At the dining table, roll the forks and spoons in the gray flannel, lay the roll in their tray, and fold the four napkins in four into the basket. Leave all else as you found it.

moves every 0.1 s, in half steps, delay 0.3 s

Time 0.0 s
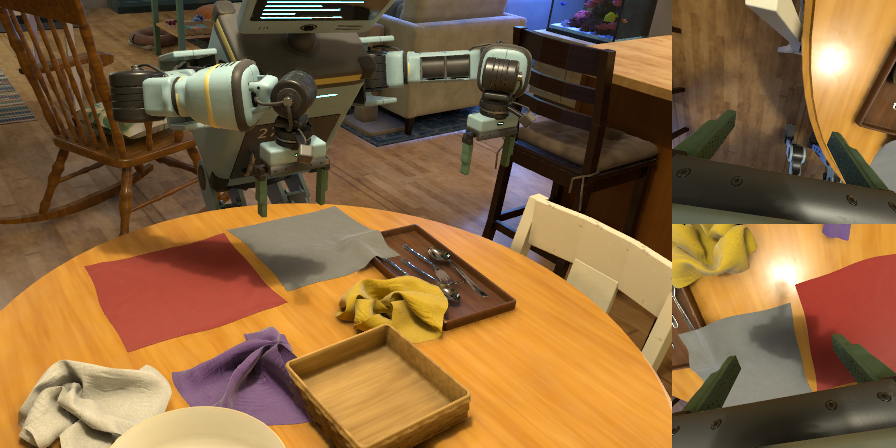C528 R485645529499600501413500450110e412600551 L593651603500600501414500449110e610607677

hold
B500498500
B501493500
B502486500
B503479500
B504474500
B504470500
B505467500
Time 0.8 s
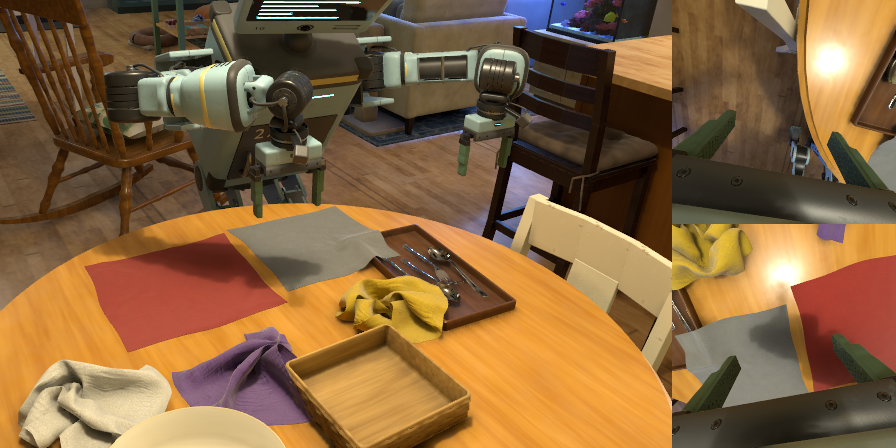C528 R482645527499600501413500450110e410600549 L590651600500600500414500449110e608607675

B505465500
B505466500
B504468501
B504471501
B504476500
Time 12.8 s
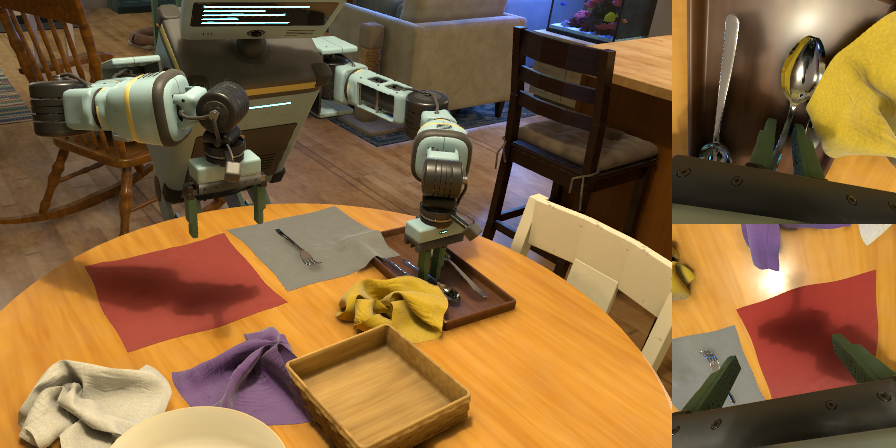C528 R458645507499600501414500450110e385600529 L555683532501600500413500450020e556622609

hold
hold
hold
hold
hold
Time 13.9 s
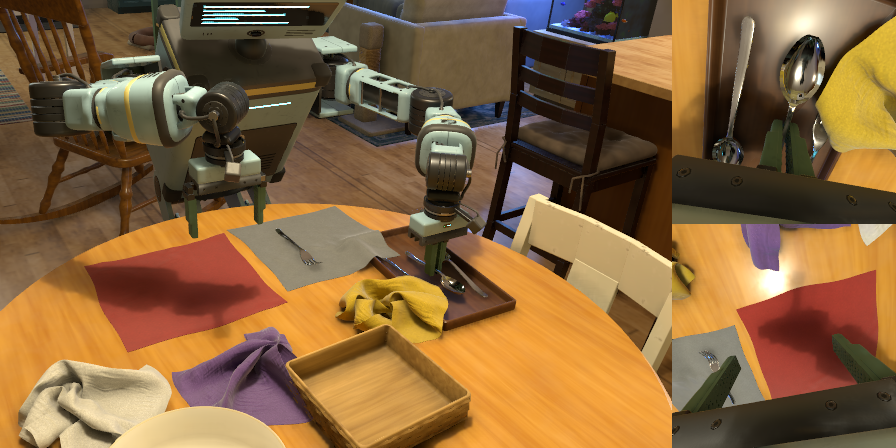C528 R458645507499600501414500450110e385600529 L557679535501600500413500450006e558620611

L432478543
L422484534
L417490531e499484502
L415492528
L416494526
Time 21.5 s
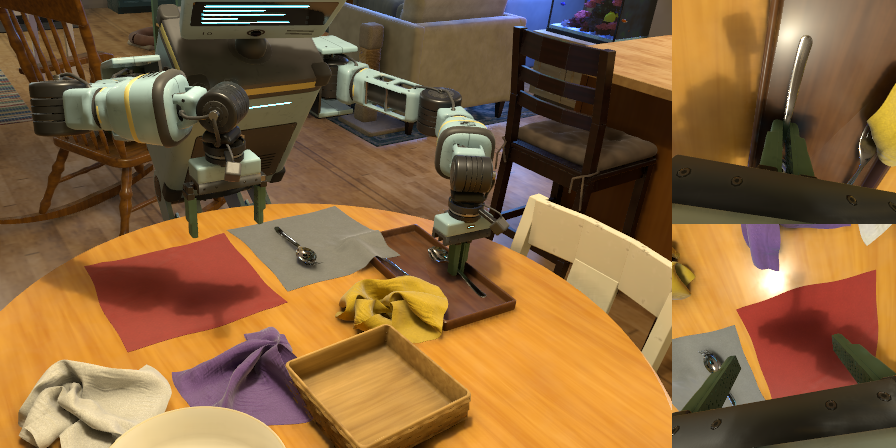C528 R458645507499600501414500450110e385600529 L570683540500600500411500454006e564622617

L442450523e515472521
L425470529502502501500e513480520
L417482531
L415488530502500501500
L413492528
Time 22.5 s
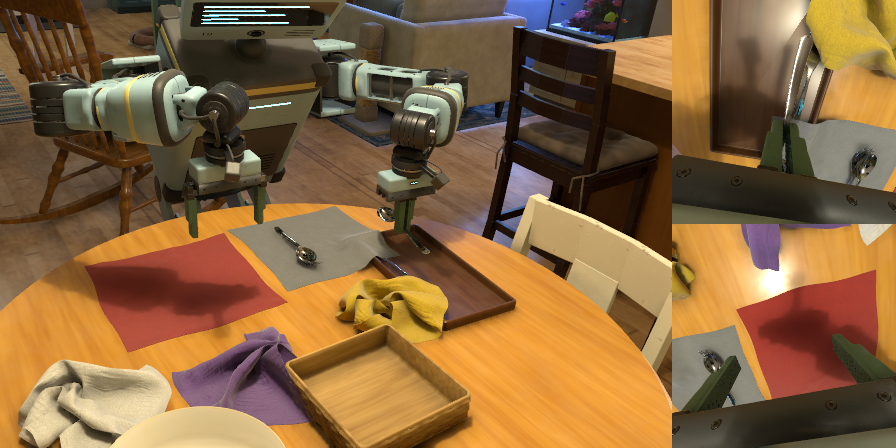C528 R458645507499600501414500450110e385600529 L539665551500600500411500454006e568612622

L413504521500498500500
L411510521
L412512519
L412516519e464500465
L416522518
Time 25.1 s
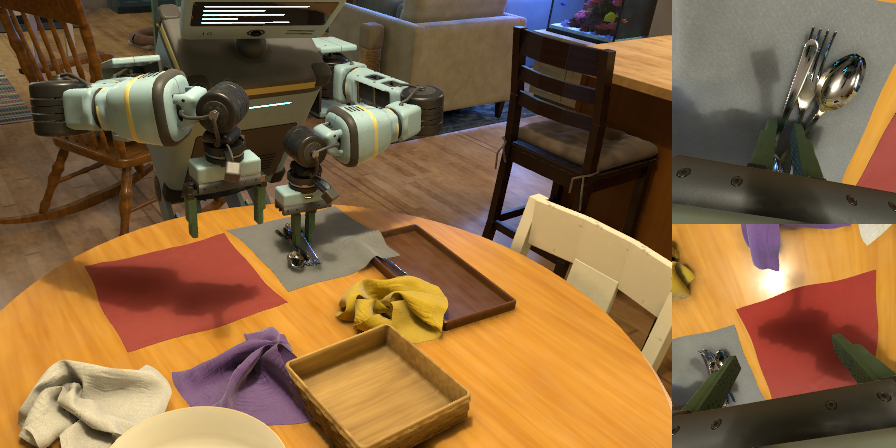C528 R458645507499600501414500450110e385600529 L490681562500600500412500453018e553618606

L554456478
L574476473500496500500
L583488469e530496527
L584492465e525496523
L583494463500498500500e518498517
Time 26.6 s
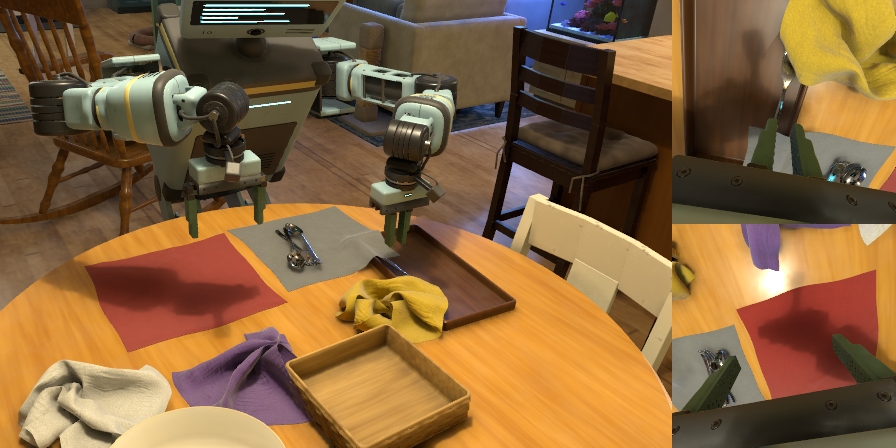C528 R458645507499600501414500450110e385599529 L537668541500600501413500450018e560613613

hold
hold
hold
L500512500
L500524500
L502532501
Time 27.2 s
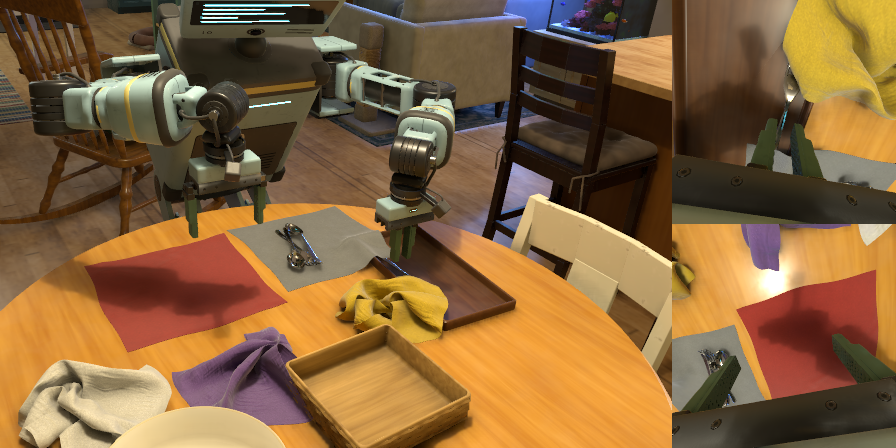C528 R458645507499600501414500450110e385599529 L540675538500600500414500449018e560617613

L502528499
L502524501
L500518500
L500510500
hold
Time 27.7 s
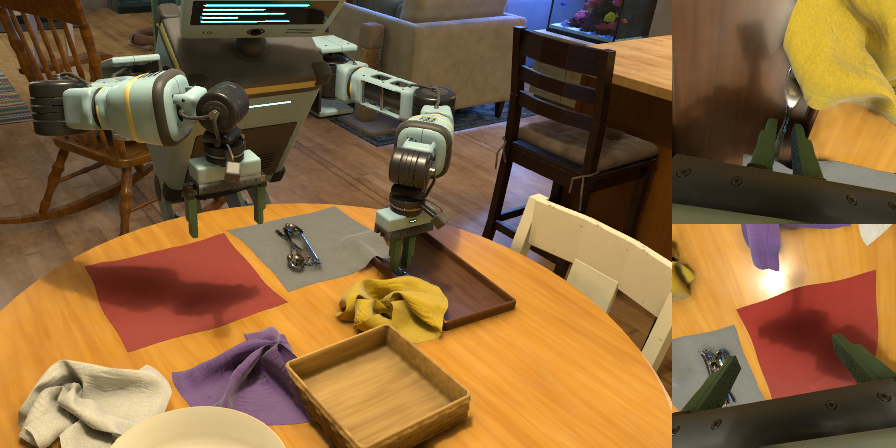C528 R458645507499600501414500450110e385599529 L541681538500600500414500450018e560620613

hold
L500500500500500500482
hold
hold
hold
hold
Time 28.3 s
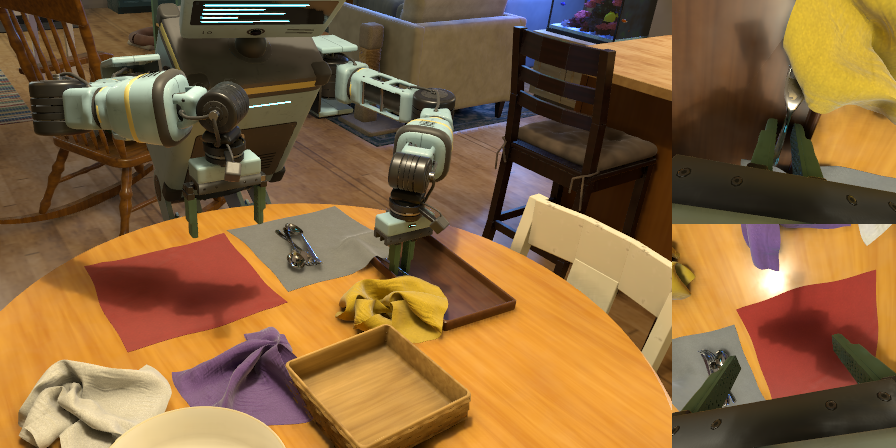C528 R458645507499600501414500450110e385599529 L541683538500600500414500450013e560621613

hold
L507500504500492500500e505492504
L512500508500482500500
L520498512500474500500
L524498511500472500500
L532498503500474500500
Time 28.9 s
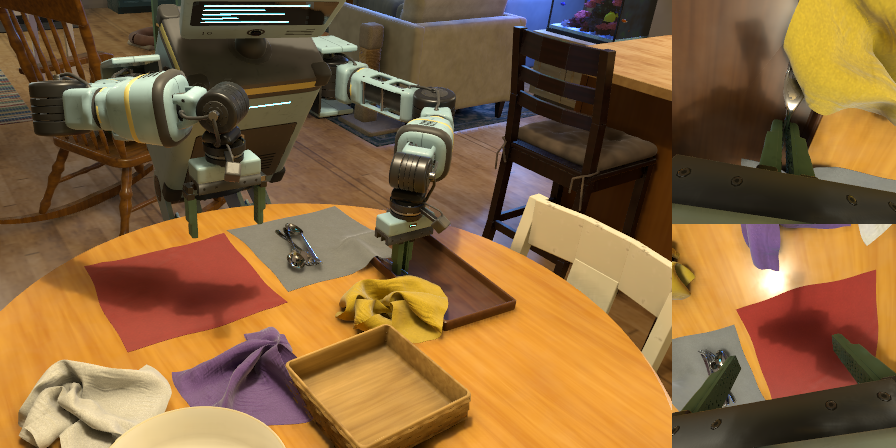C528 R458645507499600501414500450110e385599529 L541683539500600500416500446007e560621613

L542498491500480500500
L551498473
L553494461
L533470470500506500500
L511446489500512500500
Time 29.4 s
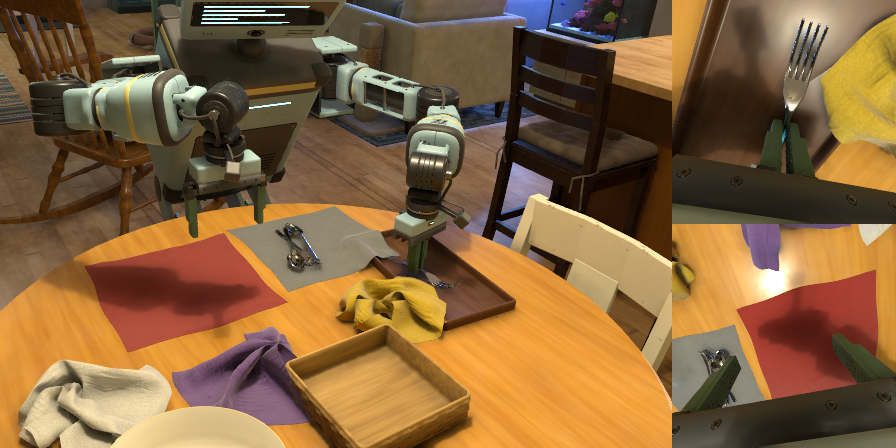C528 R458645507499600501414500450110e385600529 L550682539500600500429500429007e563621615

L492434506498516499500e508464508
L476442520500516500500e515462514
L456456529500514500500
L441472531500512500500
L433484533500510500500
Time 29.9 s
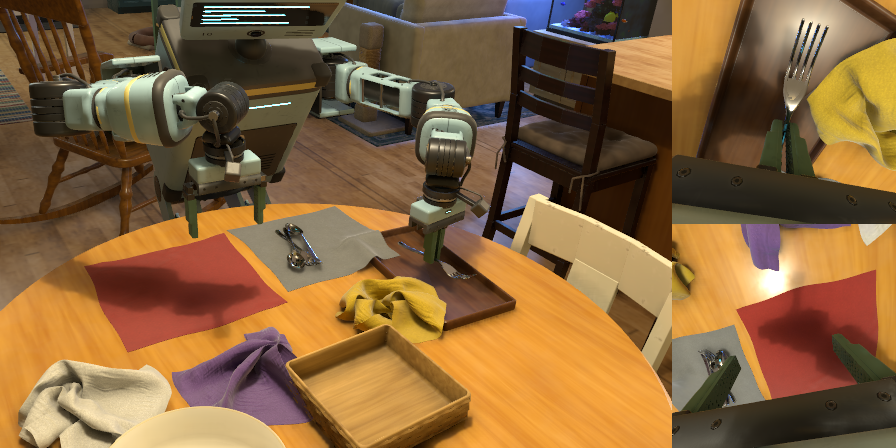C528 R458645507499600501414500450110e385600529 L555673535500600500424500435007e559617612

L429488532502508501500
L429490530502508501500
L429492530500508500500e499486502
L429494530500508500500
L429496530500508500500
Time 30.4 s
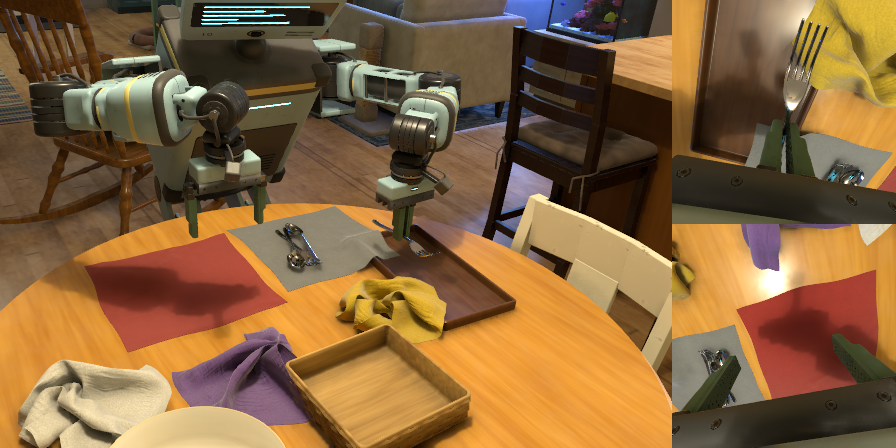C528 R458645507499600501414500450110e385600529 L538665543500600500417500444007e563612616

L428500528502506501500
L428500526500506500500
L427502525
L427504525500504500500
L427506523e477494479
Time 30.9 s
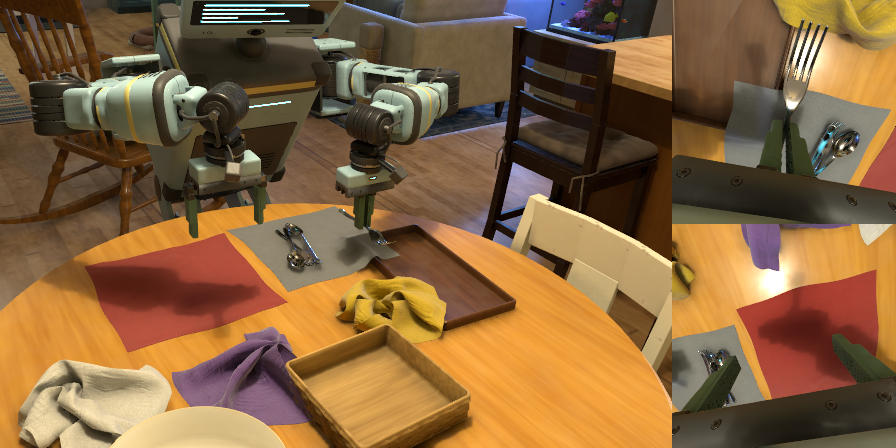C528 R458645507499600501414500450110e385599529 L519664551500600500414500449007e562610615

L427508523501502502500
L425510523500502500500
L426514521500504500500
L433524518
L443532517499504502500
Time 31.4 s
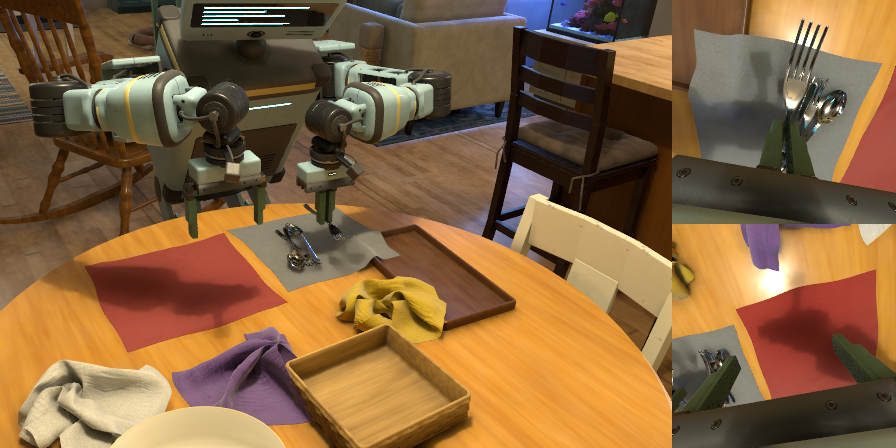C528 R458645507499600501414500450110e385600529 L501666557500600500413500451007e556609610

L466540511
L487544503
L498542499e499518498
L501532498
L500516500
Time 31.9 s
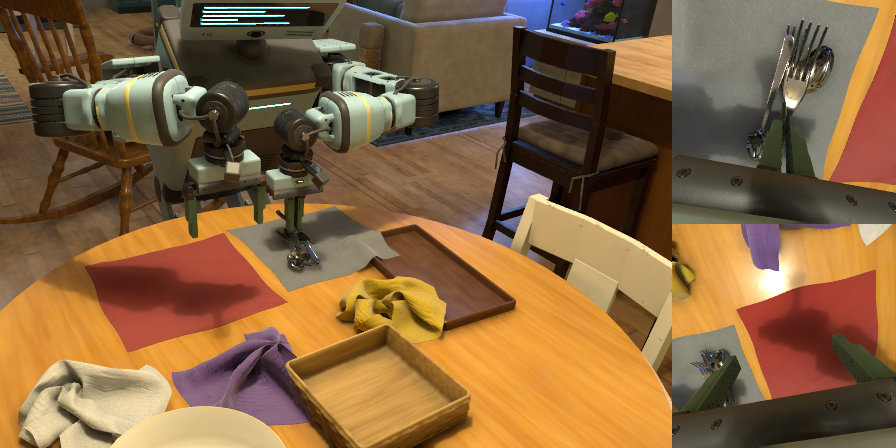C528 R458645507499600501414500450110e385600529 L485674561500600500411500454007e549613604

hold
L502500501
hold
hold
hold
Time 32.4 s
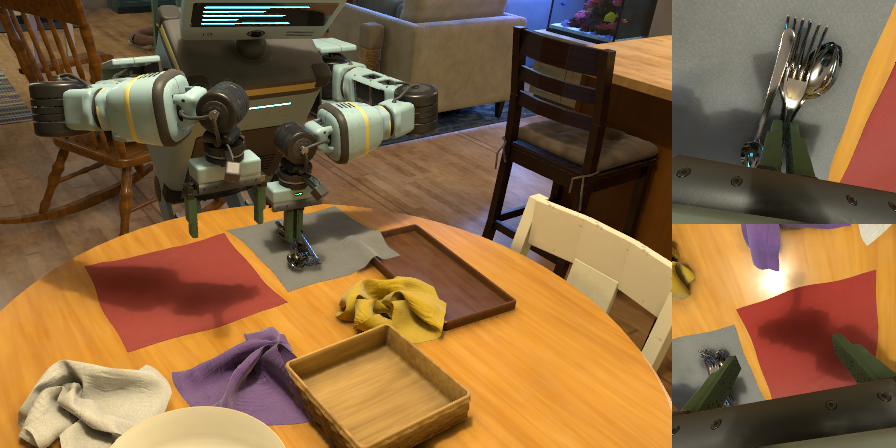C528 R458645507499600501414500450110e385600529 L485679561500600499411500454007e549616604

L500502500
L500506500
hold
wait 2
L500500500500500500519
hold
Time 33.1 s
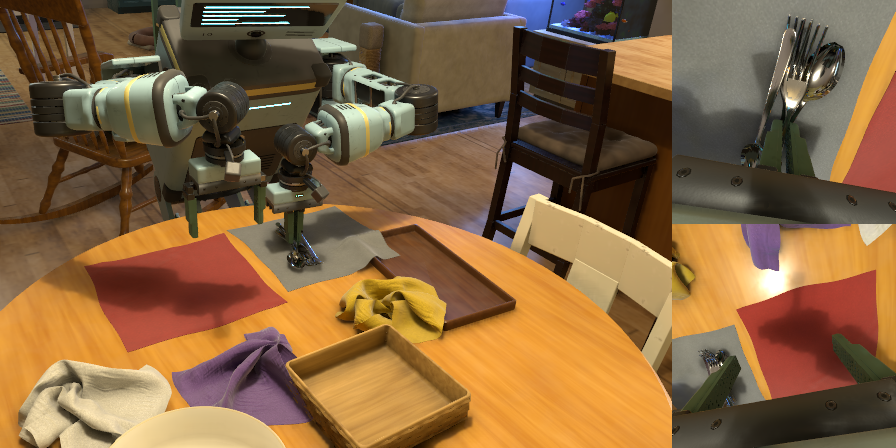C528 R458645507499600501414500450110e385600529 L485680561500600500411500454007e549617604

hold
hold
hold
hold
hold
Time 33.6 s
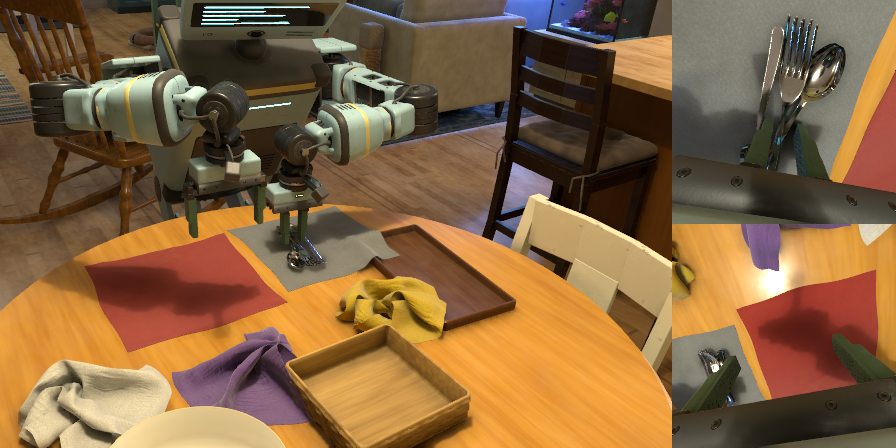C528 R458645507499600501414500450110e385600529 L485680561500600500411500454026e549617604

R485510517500500500460 L500484500
R470520533500500500460 L500468500501498498500
R457526548500500500460 L501456498501496498500
R452530559500500500460 L501454496500494500500
R453532566501500498460e436512513 L503462497500494500500
R455532571501500498460e442510515 L504474493500496500500
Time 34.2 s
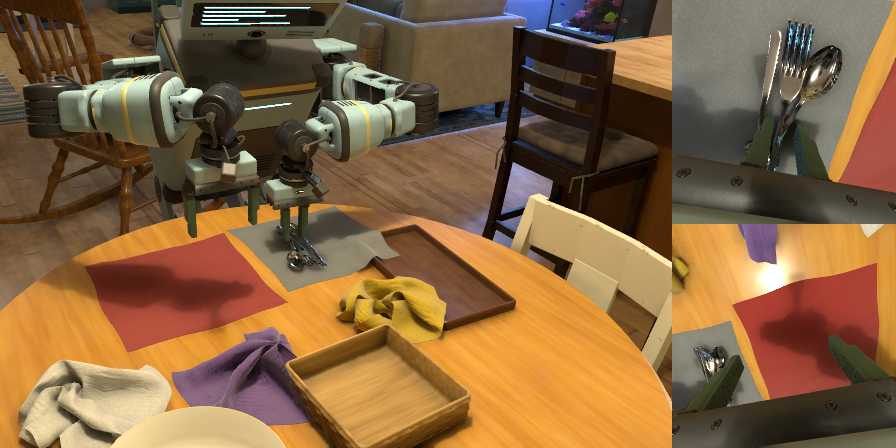C528 R455647511499600501414500450094e381601529 L485677561500600500411500454026e549615604

R459530574e453512514 L508488479
R462530575e457512513 L512496464502498501500
R466528578 L518500449
R467526580 L522502436
R471526581 L525500426e473502484
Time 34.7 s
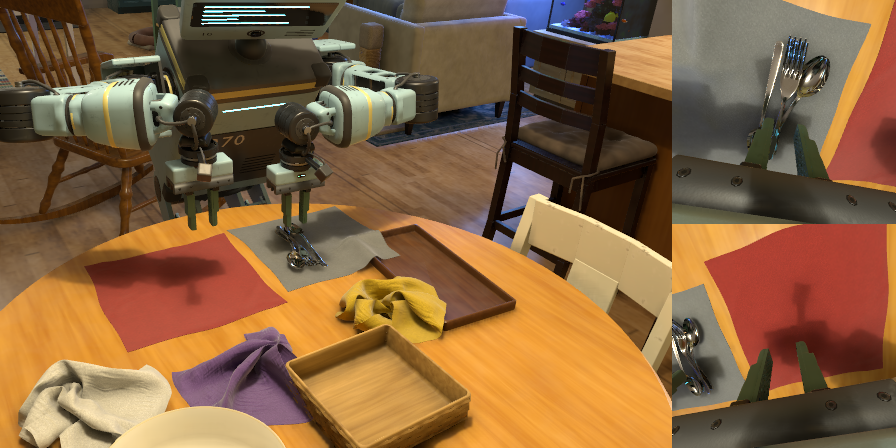C528 R443655528500600500414500450026e365605532 L486668559500600500413500450026e549611604

R478528579 L522500423e466496482
R491534576 L514500427
R507542571 L501504436
R535542560 L489510457
R557540549e592498470 L480518476
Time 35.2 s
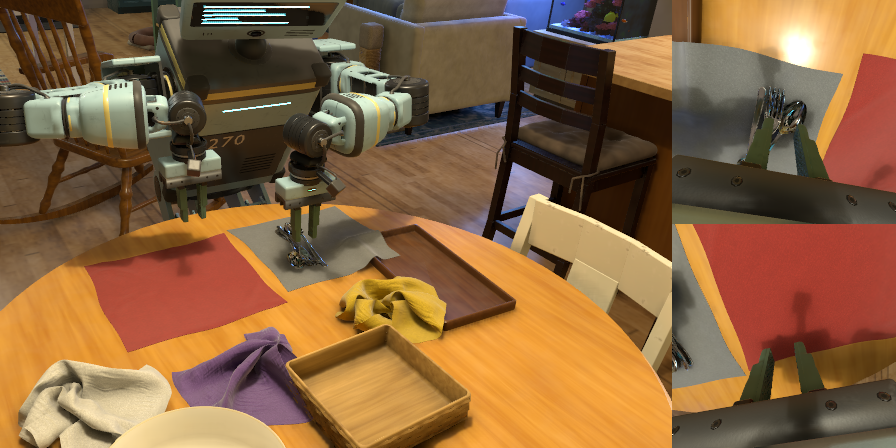C528 R435662549500600500414500450026e358607535 L492668542500600501414500450026e542612600

R567534544 L477524485
R567528542 L479526488
R563522536 L480524488
R553520532 L484522491
R541514524 L487516494
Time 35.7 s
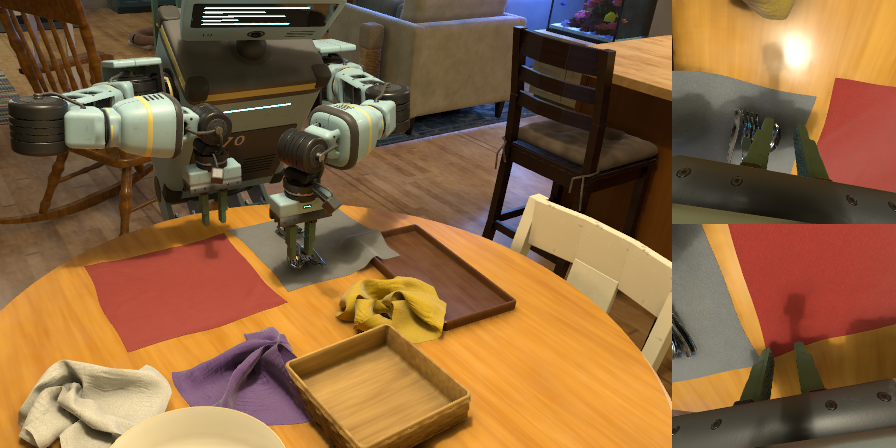C528 R444673565500600500414500450026e377608528 L489672531500600501414501450026e532615595

R531510517 L491512495
R516504509
hold
R500500500 L500500500
hold
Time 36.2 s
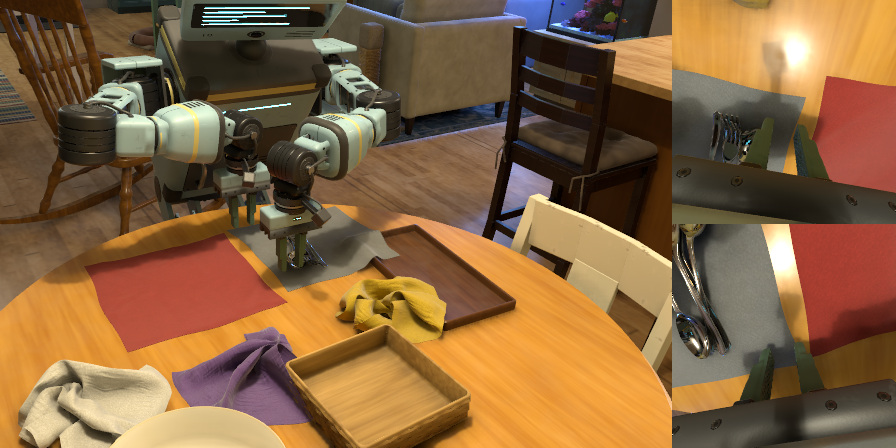C528 R457677573500600500414500450026e396610527 L485677529501600500414501450026e527618593

R500502500 L500502500
R500508500 L500508500
R500514500 L500514500
R501518502 L502518501
R501520502 L502522501
R501520502 L502520501
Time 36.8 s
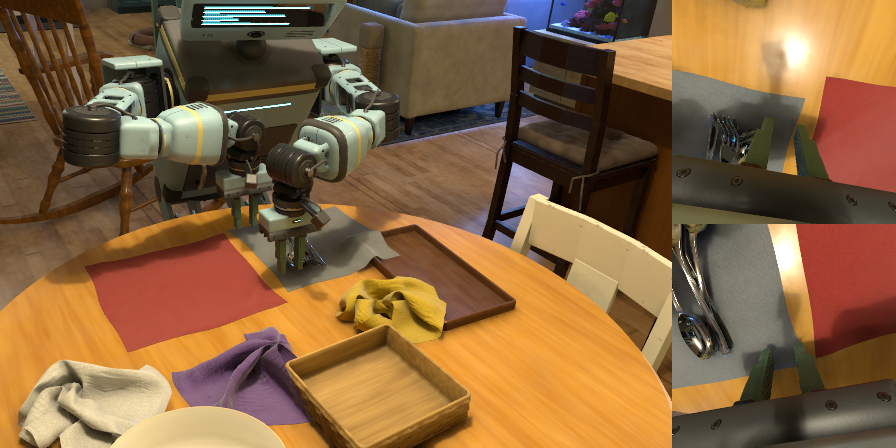C528 R458679573500600500414500450026e397611526 L485678529501600500414501450026e527618593

R499518502 L500518500
R500514500 L500514500
R502510501 L500510500
R502506501
L500502500
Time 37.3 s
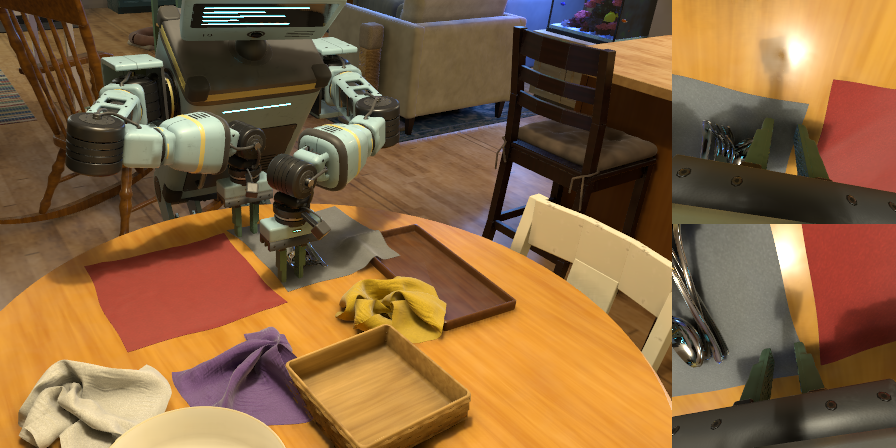C528 R458684574500600500414500450026e398614526 L486684529501600500414501450026e527621593

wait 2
L502502501
L502504501
L502504501
Le501494502
hold
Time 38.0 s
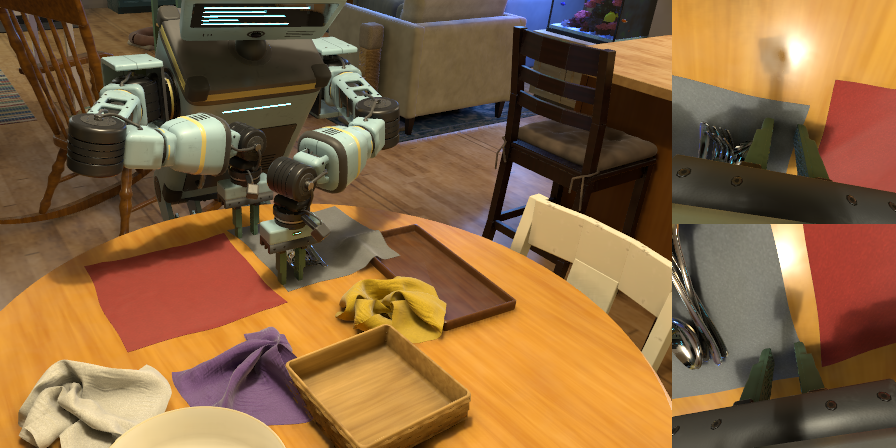C528 R458684574500600500414500450026e399615526 L486685529501600500414501450026e527622593

L502504501500500500500
hold
R500504500500500500497 L502504501500500500497
R502504501500500500508 L502504501500500500496
R503504503500500500497 L504504501
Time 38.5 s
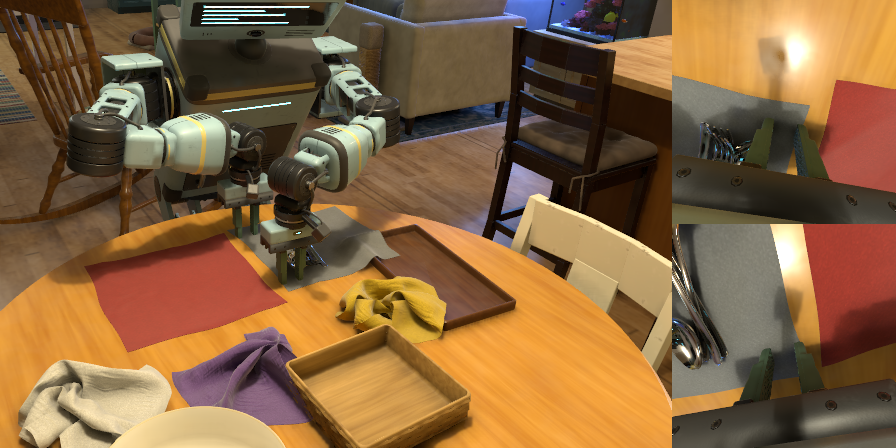C528 R458684574500600500414500450026e399615526 L486685529500600500414500450026e528621593

R503504503 L506504502500500500497
R503504503501500498497 L506504502
R505504504 L506504502500500500497
R505504504500500500497 L505504504
R505504504 L505504504502500501497
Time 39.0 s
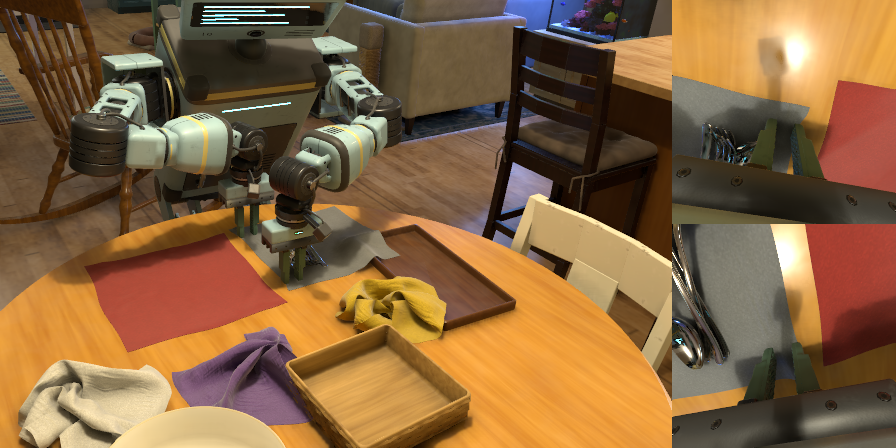C528 R459684574500600500414500450018e400615526 L486685530500600499413500450019e529621594

R504504501502500501497 L506504502
R502504501 L504504501500500500497
R502504501500500500497
L502504499500500500497
R500504500500500500497
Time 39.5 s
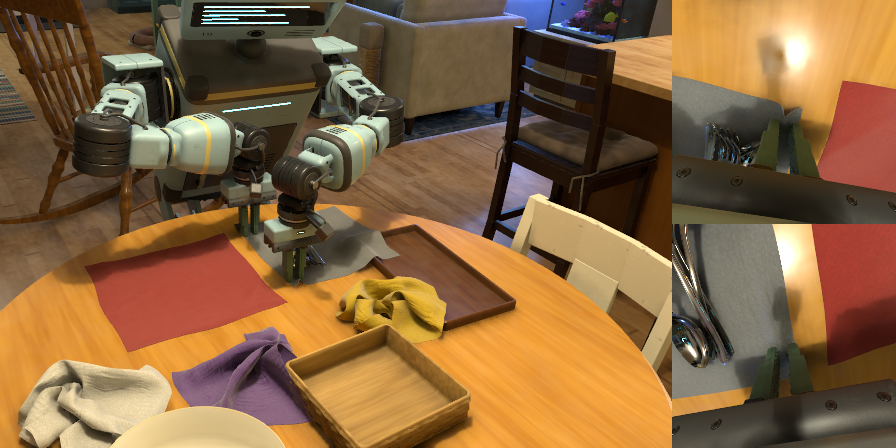C528 R460684575500600500413500450012e401615526 L487685530500600500413500450011e530621594

L502504501501500498497
R500504500501500498497
hold
hold
R500504500502500501508
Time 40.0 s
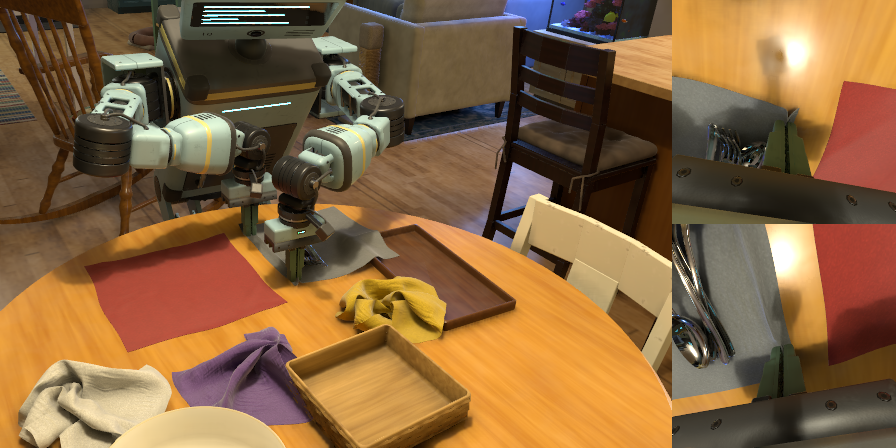C528 R460684575500600500414500450002e401615526 L487685530500600500413500450002e530621594

R499504502501500502504 L502502499500500500504
R499498502499500502500 L502496499499500502500
R503490503497500503500e514484502 L506488502499498504500
R507482504496500505500e524476505 L507478504496500507500
R509476507495500509500 L509472505496500507500
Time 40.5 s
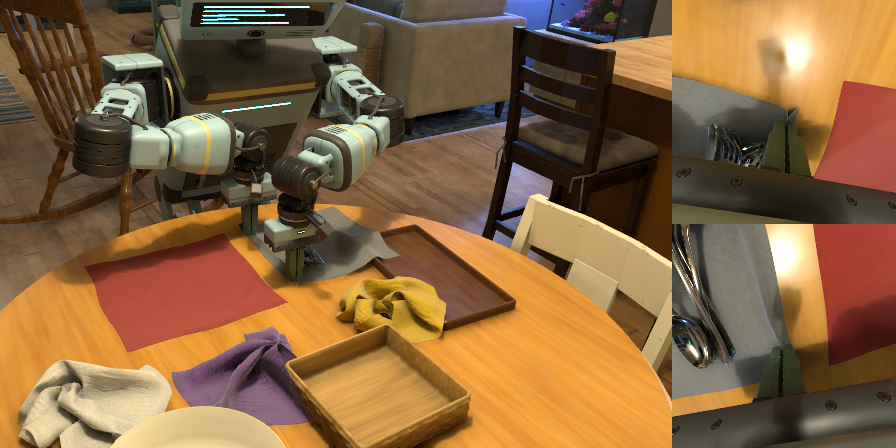C528 R460684575500600500413500450002e401615526 L488684530500600500413500450002e530621594

R510474507495500509500 L513472506496500507500
R514474508495500509500 L513474506495500509500
R516478509495500511500 L514476508492500512500
R516480511494500515500 L514478508492500514500
R518480511492500514500 L516480509492500514500
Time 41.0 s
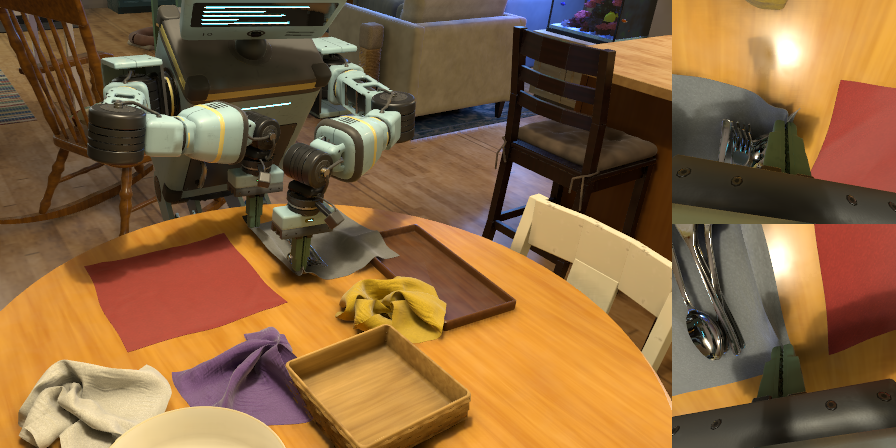C528 R462679576494600496414493450002e408610528 L490678532494600497414493450002e536619596

R518482511492500512500 L516484509492500512500
R516488511495500511500 L514488508493500510500
R514492508495500509500 L512490508495500509500
R513494506496500507500 L511492505496500507500
R509494505 L508496502e515496513
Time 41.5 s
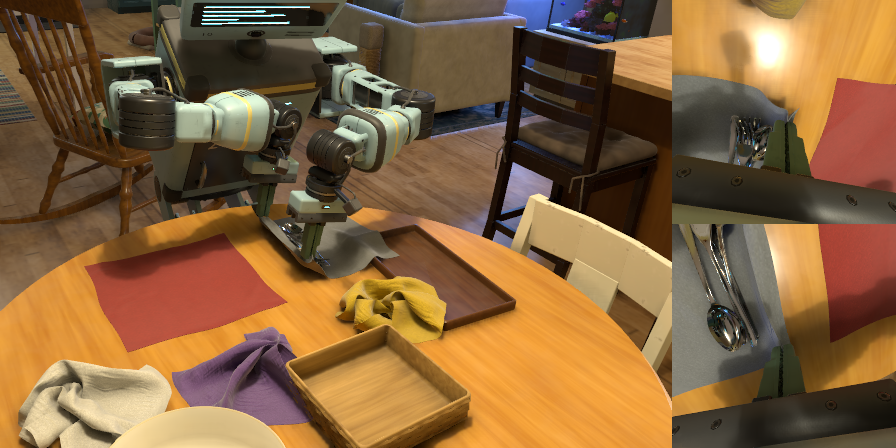C528 R467673579482598490415479451002e420605532 L494673534482598490415480451002e547619602

R503498503499500502500 L504500501499500502500e507494506
hold
L500500500
hold
hold
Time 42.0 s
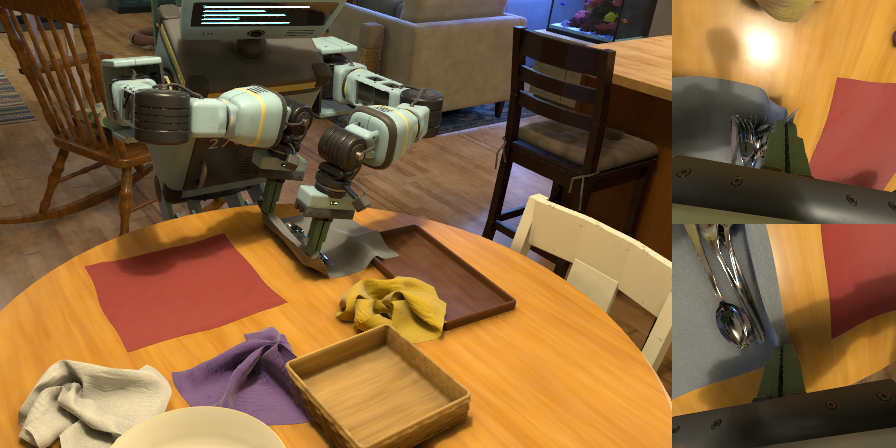C528 R469672580478597487416474451002e426603535 L496672535478597487416474452002e552619606

Re501512498
Re501530496
Re500540494
R503500503497500503500e511534499 L504500501497500503500
R509500505496500507500e526506511 L509500505494500507500
R516502511492500512500e544490523 L516502509492500512500
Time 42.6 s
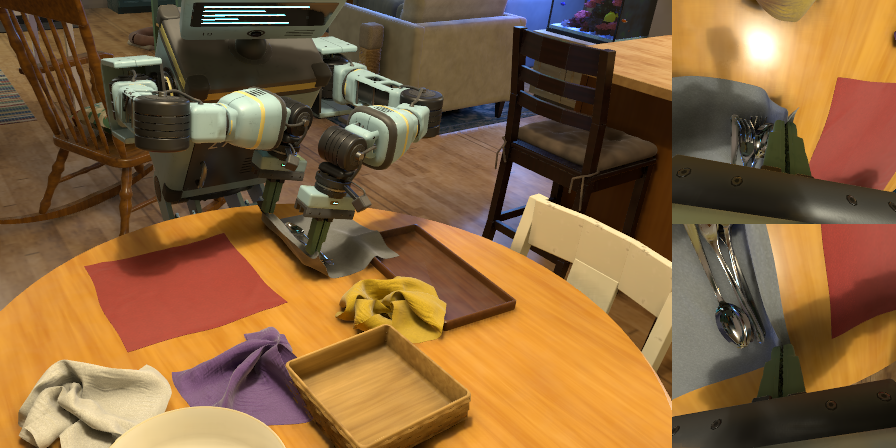C528 R469672580478597487416474451002e426606534 L496672535478597487416475452002e552619606

R521502512491500516500e553480532 L520498510491500516500
R523506515491500518500e561474540 L523502513491500518500
R525506513489500518500e560466546 L522500510488498520500
R523510515489500518500e557472547 L521508512489500518500
R523510513491500516500 L522506510489500516500
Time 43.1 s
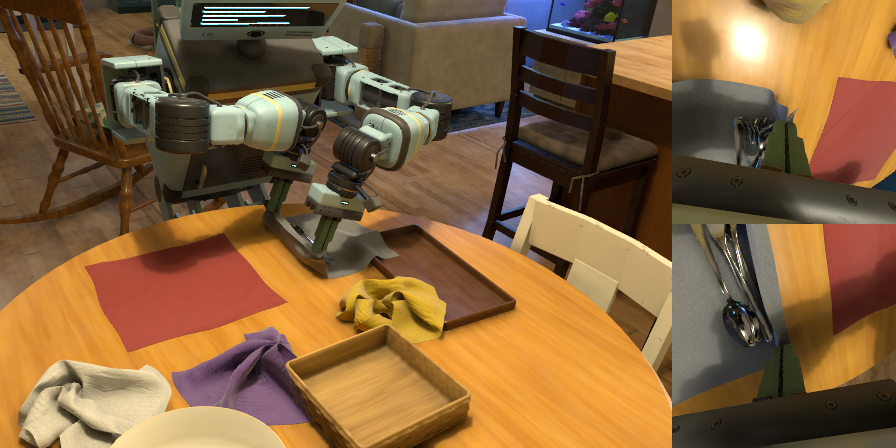C528 R473673582468593482420463453002e434608538 L499672537469593482419464454002e558622610

R520512512494500515500 L518508509492500514500
R518512511494500513500 L517510507492500512500
R514512510493500510500 L512510508495500511500
R509510507496500507500e520520516 L509506505495500509500e509510513
R505506504497500503500e511520505 L506504502496500505500e507508512
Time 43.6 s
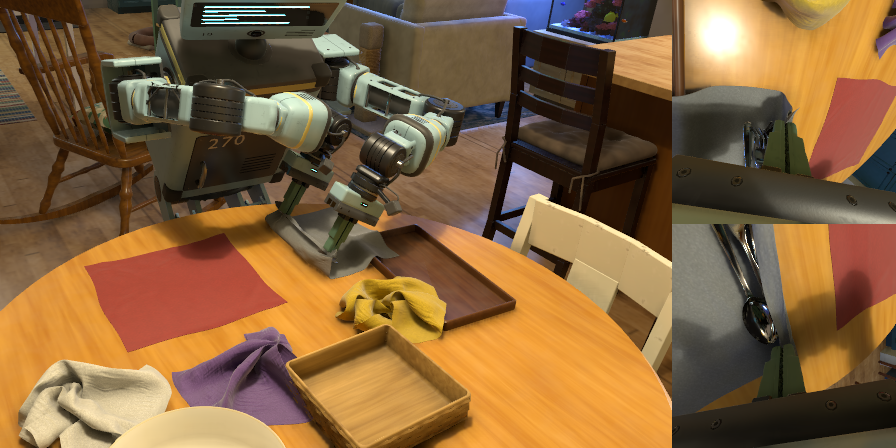C528 R479675586455585474426448457002e449604549 L504674540455585474426448457002e567629621

R502502501499500502500
hold
R500500500 L500500500
hold
R500500500500500500512 L500500500500500500512
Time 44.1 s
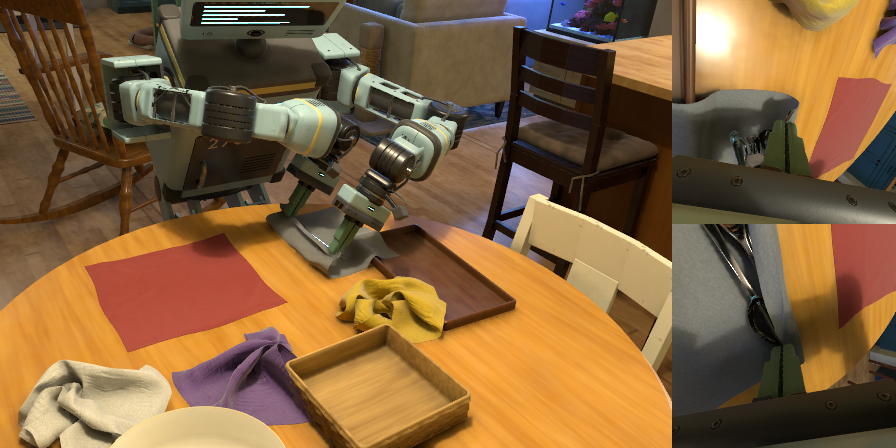C528 R481677587451582471429443459002e453608553 L506675541451582471429443459002e569632625

hold
L500500500
hold
hold
hold
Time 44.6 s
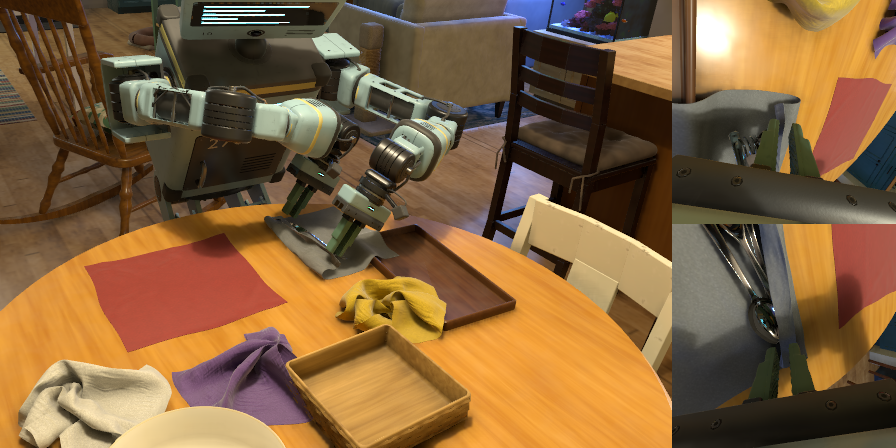C528 R481677587451582471429443459014e453608553 L506675541451582471429443459014e569632625

hold
R509500507501500496500 L509500505503500497500
R519502514505500491500e501514498 L521502508504500493500
R528502520508500488500e502520499 L532502511506500487500
R531502521511502484500e501512498 L537502515509500482500
R532500519512500479500 L535498516512498479500
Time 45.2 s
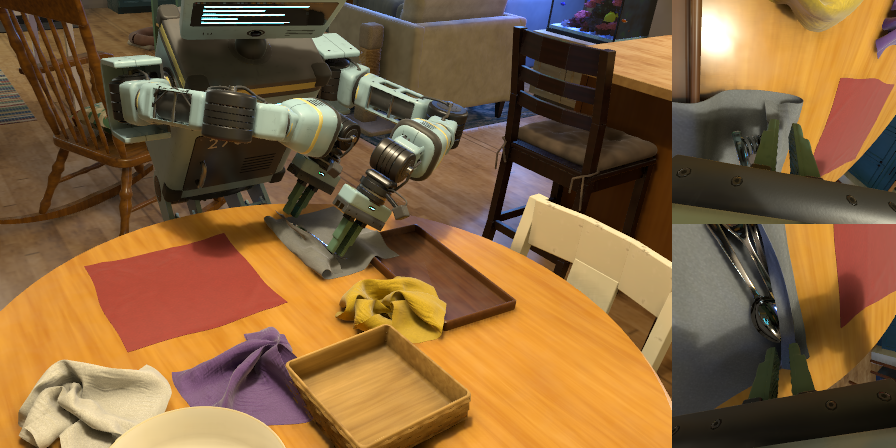C528 R482677588452583472428445458014e454608553 L507675542452583472428445458014e569632625

R529494516513500475500 L531492517515498477500
R523488515513500475500 L527488516515500475500
R520484512513500477500 L525486515513502475500
R516480509512500480500 L518484511512500479500
R512480508511500482500 L514484508511500482500
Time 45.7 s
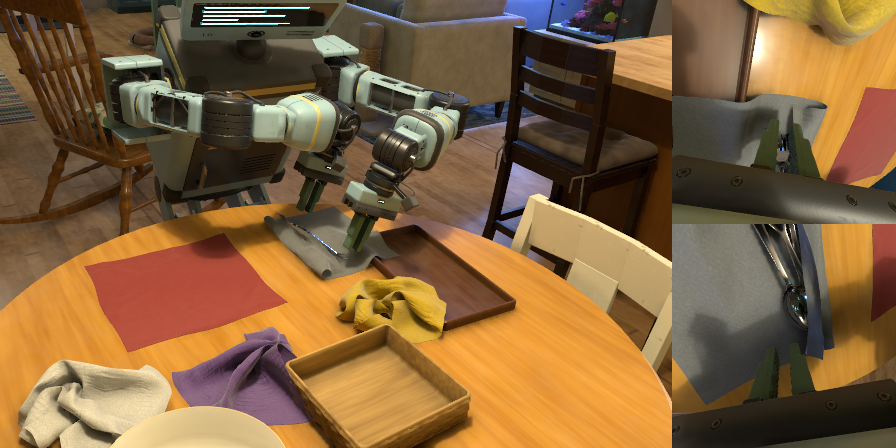C528 R490677593468593481420463453014e452610551 L516674546468593481420463453014e570626625

R509482505508500486500 L511486505508500486500
R504488501505500491500 L505488504505500491500
R501494502504500495500 L503494503504500495500
hold
hold
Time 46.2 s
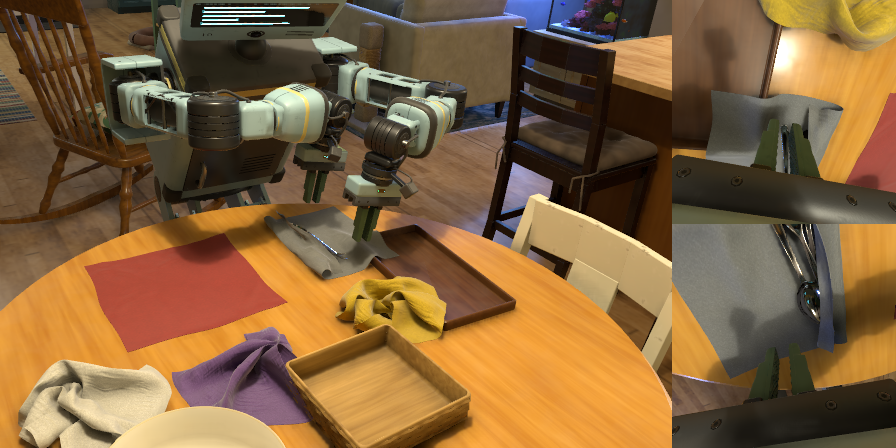C528 R493672595484598490415481451014e447609547 L520670548484598490415481451014e567619621

hold
hold
hold
L498502499
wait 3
R487500494501500496496 L484500500501500496540e491490489
